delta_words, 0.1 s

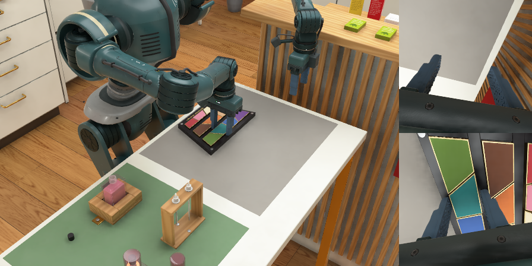R 70 884 1168, -1 100 -1, -80 0 60, 44. L 305 774 1239, 1 100 -1, 54 0 84, 70. Base. Camera 911, 0 61 79, 100 0 0

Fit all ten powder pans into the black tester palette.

R left 1 up 10 near 1 tipaway 0 open 11 B500500500
